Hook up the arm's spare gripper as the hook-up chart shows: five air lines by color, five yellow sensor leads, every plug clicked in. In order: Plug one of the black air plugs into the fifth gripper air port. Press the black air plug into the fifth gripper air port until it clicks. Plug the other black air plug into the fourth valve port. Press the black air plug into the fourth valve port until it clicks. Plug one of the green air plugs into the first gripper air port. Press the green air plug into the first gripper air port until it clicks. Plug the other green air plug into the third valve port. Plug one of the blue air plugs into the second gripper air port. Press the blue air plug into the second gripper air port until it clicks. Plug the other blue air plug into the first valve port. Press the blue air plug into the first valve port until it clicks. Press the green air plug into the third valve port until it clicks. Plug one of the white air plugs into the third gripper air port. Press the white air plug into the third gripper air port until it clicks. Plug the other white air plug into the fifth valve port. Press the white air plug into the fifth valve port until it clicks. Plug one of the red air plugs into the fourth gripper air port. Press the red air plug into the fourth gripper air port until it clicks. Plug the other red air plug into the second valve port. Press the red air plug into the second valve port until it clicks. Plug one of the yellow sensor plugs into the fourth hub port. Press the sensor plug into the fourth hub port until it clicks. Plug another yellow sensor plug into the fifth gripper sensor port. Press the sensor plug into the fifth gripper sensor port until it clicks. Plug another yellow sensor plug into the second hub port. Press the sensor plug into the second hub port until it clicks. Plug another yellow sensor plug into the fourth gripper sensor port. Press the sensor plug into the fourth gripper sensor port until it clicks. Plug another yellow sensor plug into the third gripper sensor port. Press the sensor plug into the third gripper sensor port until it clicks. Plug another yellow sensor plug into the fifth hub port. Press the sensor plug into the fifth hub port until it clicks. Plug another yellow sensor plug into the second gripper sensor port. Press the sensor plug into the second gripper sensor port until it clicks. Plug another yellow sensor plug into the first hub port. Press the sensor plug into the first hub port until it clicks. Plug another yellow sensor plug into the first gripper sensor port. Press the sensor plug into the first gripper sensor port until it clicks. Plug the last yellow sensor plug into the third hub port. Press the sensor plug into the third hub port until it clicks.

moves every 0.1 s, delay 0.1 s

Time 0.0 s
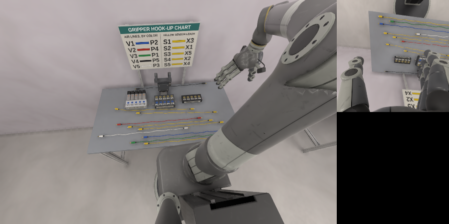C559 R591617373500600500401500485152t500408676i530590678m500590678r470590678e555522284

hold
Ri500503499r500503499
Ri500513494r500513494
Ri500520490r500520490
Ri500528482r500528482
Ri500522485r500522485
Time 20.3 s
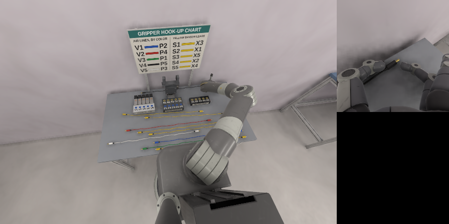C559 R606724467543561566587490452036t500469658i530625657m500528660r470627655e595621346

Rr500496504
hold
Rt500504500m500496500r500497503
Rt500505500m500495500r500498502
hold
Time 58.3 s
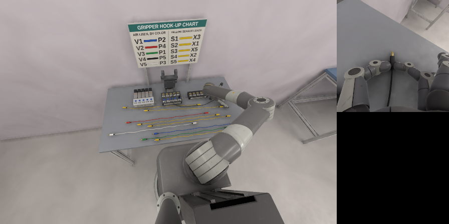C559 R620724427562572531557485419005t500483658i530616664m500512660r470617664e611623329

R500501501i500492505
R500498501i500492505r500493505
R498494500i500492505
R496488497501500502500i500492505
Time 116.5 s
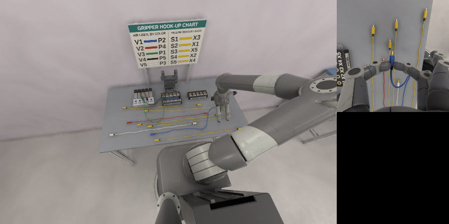C559 R592692377518598498512496401005t500483658i530603672m500511661r470603672e612568304

R453498519500504515500e504517513
R453498519500504515500t500514491i500498501m500478485r500498501e503518514
R453499519500503515500e503520514
R453499519501503515500t500515490i500498501m500477484r500498501e503522514
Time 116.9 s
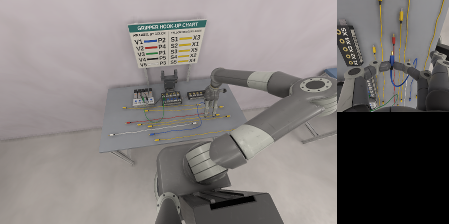C559 R570692386496600498507498400005t500483658i530602673m500511661r470602672e613575310

R453499519501503515500e502523514
R453499519501503515500t500516490i500498501m500475483r500497502e501524515
R453499519500503514500i500497501m500475482e501527516
R453499519500504515500t500517489i500497502m500474482r500497502e500527516
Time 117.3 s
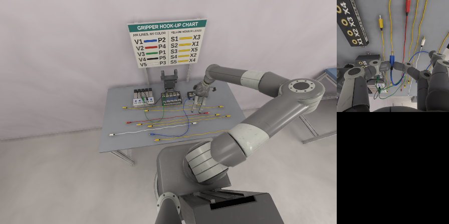C559 R549691394474596499503499400005t500483658i530601673m500511661r470600673e613584317

R454500519501504515500e498527516
R454500519501503514500t500518488i500498501m500473480r500497501e497530516
R453499518501503514500
R453499519501504515500i500497501r500498501
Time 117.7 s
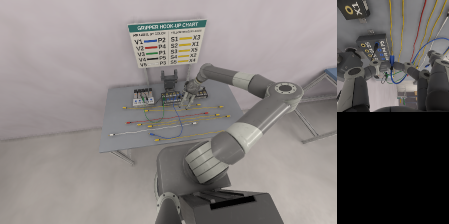C559 R527690403454589500498499400005t500483658i530598675m500511661r470597675e612596325

R455500518501504515500
R460505515501503514500
R467510513501503512500
R477517509501503511500
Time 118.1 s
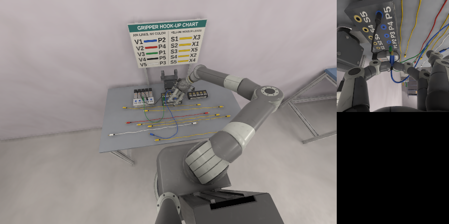C559 R507690410436577503493498400005t500483658i530595676m500511661r470596676e608610333

R486522506501503510500
R495525503501502508500
R500523500501502506500
R501518499500502504500t500517489i500499501m500475482r500499500
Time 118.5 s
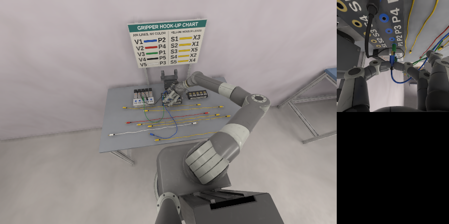C559 R499699413425566505490497401005t500483658i530595676m500511661r470595676e607626333

R501511499500501502500t500514492i500496502m500478486r500496501
R500506500t500511494i500494502m500483490r500495502
Rt500510494i500497501m500485491r500497501
Ri500501500r500501500
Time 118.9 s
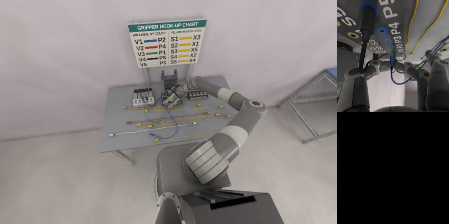C559 R500705413423563507489497401005t500483659i530592678m500511661r470592677e607632331

Ri500503499
hold
R501501500501500502500
R502503500502500503500
R502505499503500504500t500510495i500501499r500501499
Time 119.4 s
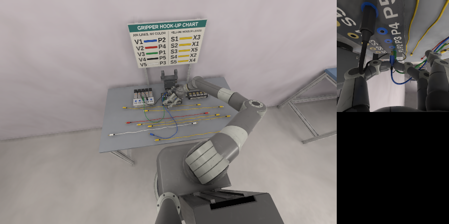C559 R500705413423563507489497401005t500483659i530593677m500511661r470593677e608633331

R502506500503500503500
R501507500501500502500
R500507500
R500507500
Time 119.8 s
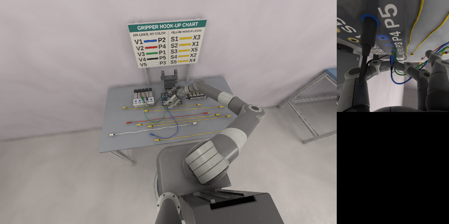C559 R500707413420559509489500401005t500483659i530594676m500511661r470594676e608639328

R500507499t500511494i500501500m500483490
R500507499t500512492m500481488
R499506500t500514491m500478486
Rt500516490m500476484
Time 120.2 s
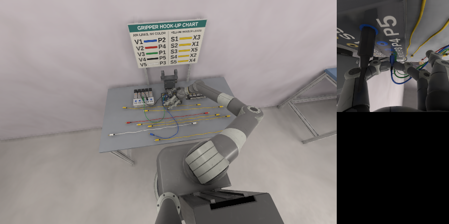C559 R500710414419558509489500401005t500483659i530595676m500511661r470594676e608641328

Rt500517489m500473482
Rt500519487m500471479
hold
Rt500519488r500501500
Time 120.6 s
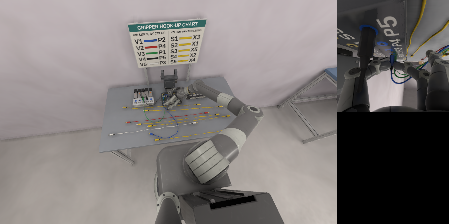C559 R500710414419558509489500401005t500483659i530595676m500511661r470594676e608641328

R500501499t500514491i500508496m500479486r500508496
R499500499500500499500t500503496i500517491m500496494r500520489
R498499500499500497500t500495499i500522487m500508498r500523486
R498498500498500495500t500494500i500519487m500510499r500520487e496487510
R496497501497500492500t500494500i500514489m500511501r500513490
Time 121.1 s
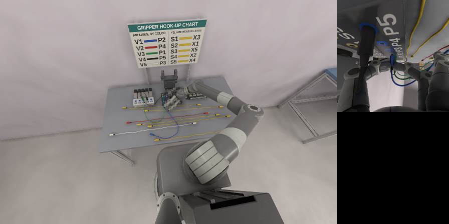C559 R500710413421561509489499401008t500482658i530613667m500513659r470614665e608639329

R495497501496500489500t500497500i500509492m500505501r500508494
R495497502497500490500
R497498501498500493500i500503498
hold
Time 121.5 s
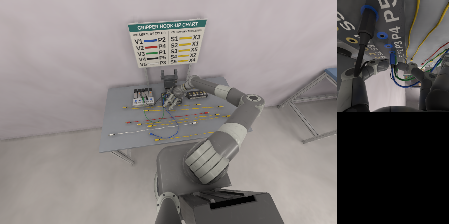C559 R498709414430572506488496401020t500477658i530624657m500521660r470624658e604627336

Rr500502498
hold
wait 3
R499501500
hold
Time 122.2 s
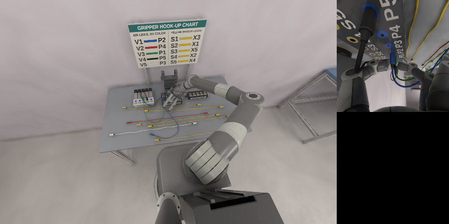C559 R498709414431573505488496401020t500477658i530625657m500521660r470623659e603625337

R500501500
hold
hold
Rt500504500m500496500r500502498
R501500499t500505500m500495500
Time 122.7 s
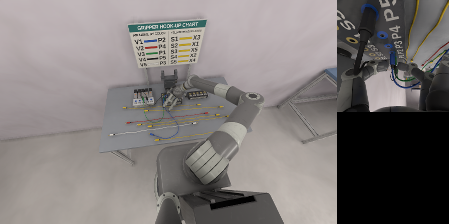C559 R498709414431573505488496401020t500477658i530625657m500521660r470623659e603625338

hold
Rt500504500m500495500r500502498
Rt500503500m500495500
Rt500498500m500495500
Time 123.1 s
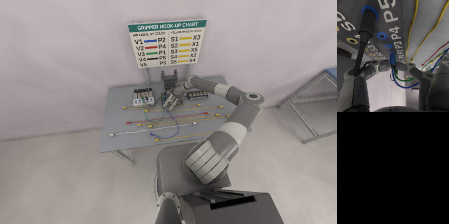C559 R498709414431573505488496401011t500481658i530625657m500516660r470622659e603625337

R500501500t500501498m500496498
R500503500t500508496i500497503m500487493r500499500
R500505500t500514492i500493506m500480487r500496503
R500507500t500517491i500491508m500476484r500493505
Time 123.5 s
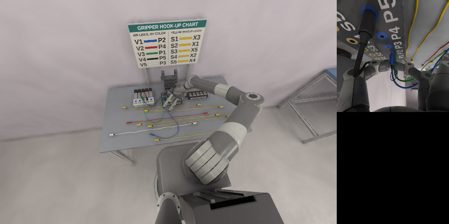C559 R498709414431573505488496401007t500482657i530624657m500512659r470621660e603625337

R500510500t500517490i500492507m500475483r500494504
R500512500i500492506r500496503
R500512499i500492506r500499501
Ri500494504
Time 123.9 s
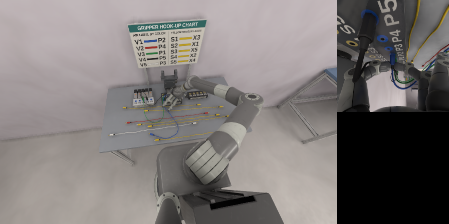C559 R498711414431572506488497401006t500483657i530614666m500513659r470608670e603626338

R500505499i500494504r500501499
R500502499i500497502
R500499499i500497502r500499500
R500498499r500497502
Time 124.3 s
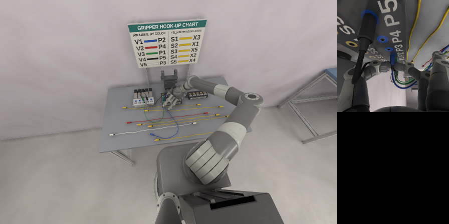C559 R498711414432573506488496401006t500483657i530608670m500512659r470608670e603626338

R500497499t500517490m500474483r500495503
R500498500500500500500t500516491m500476485r500494503
R500498500t500518490m500474483r500497502
Rm500473482r500497501
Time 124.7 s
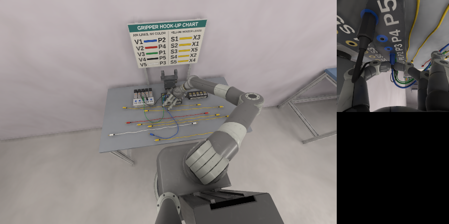C559 R498711414432573505488496401005t500483658i530606672m500512660r470604673e603625338

Rt500518489r500497502
Rr500498501
Rr500497501
Rt500516490i500502499m500475483r500500499
Rt500507495i500509494m500488491r500511493
Rt500496500i500513490m500504498r500518489
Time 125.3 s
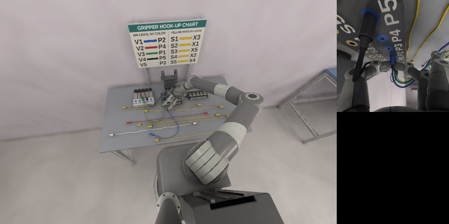C559 R498710414432573505488496401005t500483658i530606671m500512660r470599675e603625337

Rt500491501i500510492m500510500r500519487
Rt500490501i500506495m500512500r500515489
Rt500493500i500507495r500510492
R500501500t500497499i500506495m500504500
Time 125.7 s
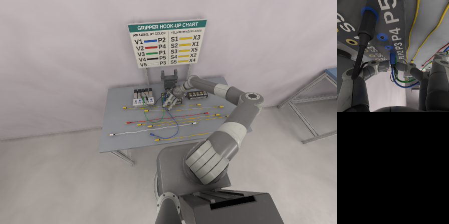C559 R498710414432573505488496401019t500477659i530614666m500519660r470619662e603625338

Rt500500499
R501500500i500507494m500499501
R502500500
R504498500
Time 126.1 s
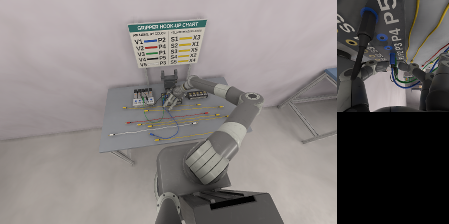C559 R498710414432573505488496401025t500475657i530620661m500523660r470625657e603625338

R506495499
R510491499
R515487498
R518482498
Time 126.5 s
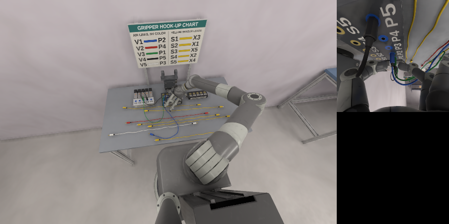C559 R501708414432573505488496401024t500475657i530625657m500523660r470625657e605624336

R519476498
R518470498
R515466496e510483489
R508467491
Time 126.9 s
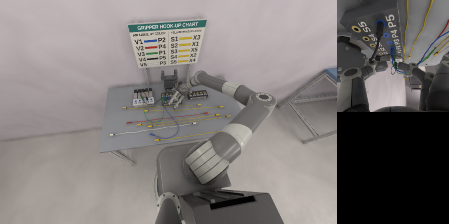C559 R509699413432573506488497401024t500475658i530625657m500523660r470625657e610617331

R498473483499500500500
R488481473498501500500
R482491464
R478498458498501501500
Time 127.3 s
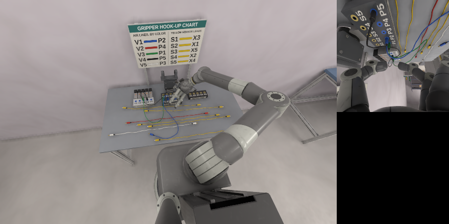C559 R509686405432573505487495401024t500475658i530625657m500523660r470625657e614608325

R476502456498501501500
R474503454498501501500e503488492
R474503454498501501500
R475503454498501500500
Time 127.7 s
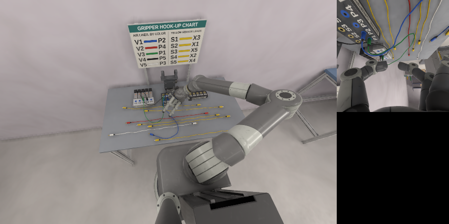C559 R500686388432573505485493401024t500475658i530625657m500523660r470625657e616601321

R475504454498501500500
R474504454498501501500
R474503454498501501500
R477505459498501500500
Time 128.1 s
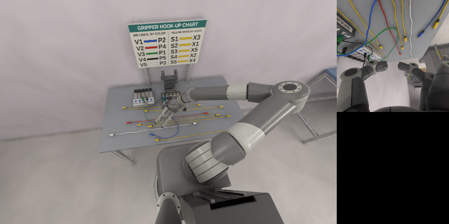C559 R488687365431573505482490402024t500475658i530625657m500523660r470624657e612589322

R482508467498501500500
R484509472
R486512477499500501500
R486518484e449483527
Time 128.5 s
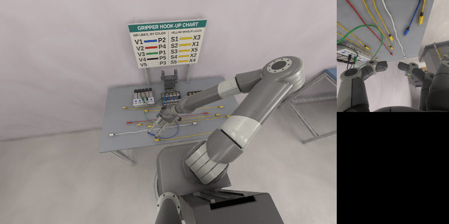C559 R479691349431572505481488403024t500475658i530625657m500523660r470624657e593569331

R487525487499501500500e454498530
R489531484e455510532
R491534481e458518532
R493532480e464521528
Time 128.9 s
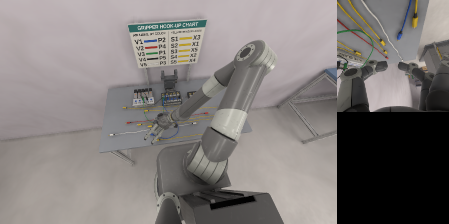C559 R473701341430572504480486403024t500475658i530625657m500523660r470624657e572567344

R495526483e472520521
R497517488e482515513
R498510493e489508508
R499505497e494503504
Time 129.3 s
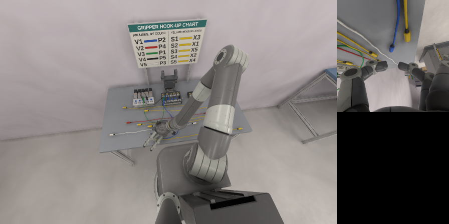C559 R471713334430572504480486403024t500475658i530625657m500523660r470624657e561577354

Re498500501
hold
hold
hold
hold
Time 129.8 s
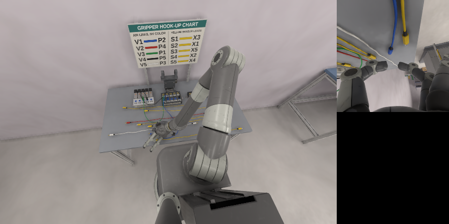C559 R470714334431572504480487403024t500475658i530625657m500523660r470624657e559578355

R500499500
hold
hold
R500503500
R500506500
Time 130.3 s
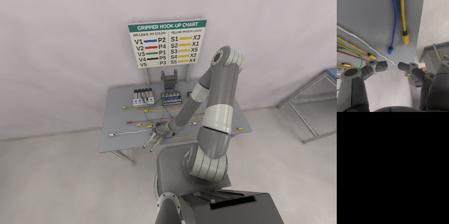C559 R470714334431572504480486403024t500475658i530625657m500523660r470624657e559577355

R499510501
R499514500499501499500
R500516500
R500516501
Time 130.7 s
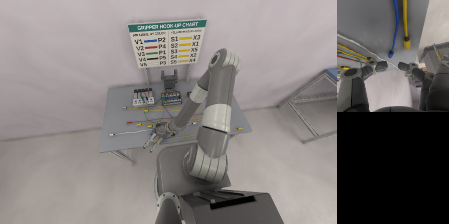C559 R470718334431572504479486403024t500475658i530625657m500523660r470624657e557582357

R500512500
R501509500
R501506500
R500503500e504504501
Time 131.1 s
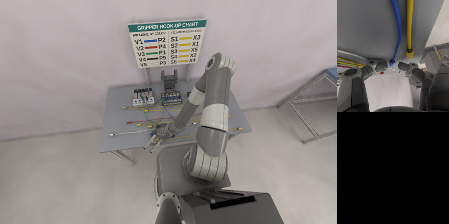C559 R470724334431573504479486403024t500475658i530625657m500523660r470624657e556588359

Re504504500
R500502499t500500501
hold
hold
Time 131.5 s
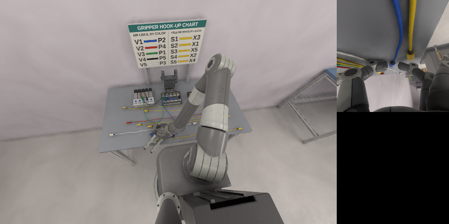C559 R470725334432573505479487403024t500475657i530625657m500523660r470624657e556588360

Rt500504501m500495500
hold
Rt500504501m500494500
Rt500504500m500494499
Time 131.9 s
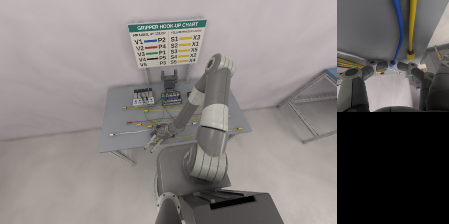C559 R470725334432573505479487403019t500477658i530625657m500519661r470624657e556588359

Rm500494499
Rt500503500m500495500
R500502499t500504500m500495500
Rt500504500m500495500
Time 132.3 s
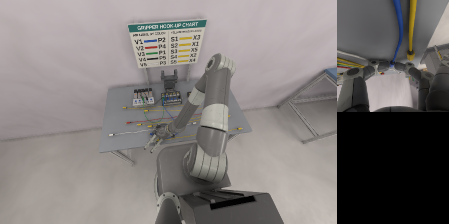C559 R470725334432573505479487403011t500480658i530625657m500514660r470624657e556588359

Rt500504500m500501500
Rt500503498m500495497
Rt500503498i500498502m500493496r500498502
Rt500503498i500496503r500497503
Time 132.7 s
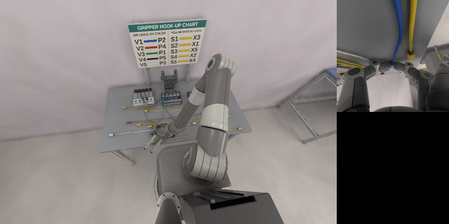C559 R470725334432573505479487403006t500482658i530625657m500512660r470624657e557588359

Rt500504498i500496504m500492496r500496504
Ri500496503m500492496r500496503
R500500499t500505498i500495504m500491496r500497503
R500498499
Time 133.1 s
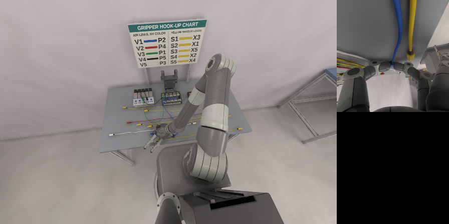C559 R470725334432573505479487403006t500482657i530621661m500511660r470620661e557588359

R499493500t500506497i500494504m500489495r500501499
R499487502500499499500t500508497i500495503m500489494r500499500
R497481504501498496500t500508496i500494504m500488493r500497502
R494475508502496494500t500509496i500492505m500487493r500492506
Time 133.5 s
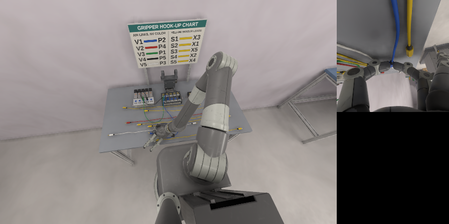C559 R470722334432573504479486403005t500481658i530613666m500510660r470617663e556584358

R491471513503495491500t500509495i500492505m500486492r500492505e473447480
R491468517503494487500i500492505r500492505e466441471
R489466518504492485500t500510495i500492505m500485491r500492505e459440463
R486466519505492485500i500492504r500492505e459447459
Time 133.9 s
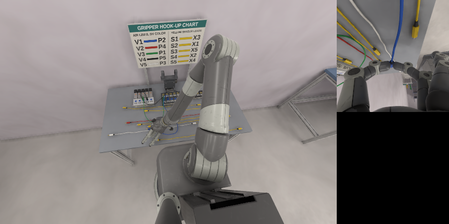C559 R467709340443582503485493401005t500482658i530605671m500510661r470609669e544562349

R485469521505492484500t500511494i500493503m500483490r500492505e465459462
R486474523505492484500i500496502m500482489e472473471
R485481525504492484500t500512493i500501500r500498501e477487484
R484486531506491482500i500503499m500481488r500500499e475496492
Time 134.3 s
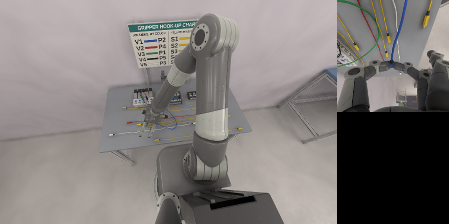C559 R462696348462592503497502400005t500482659i530597675m500510661r470600674e530544334

R482491530505492483500t500513492i500503498m500481487r500501499e472503499
R482496529505492484500i500503498m500480487r500502499e468508502
R482498529505492484500t500514491m500479486r500502499e466512504
R482499529505492484500e466515506
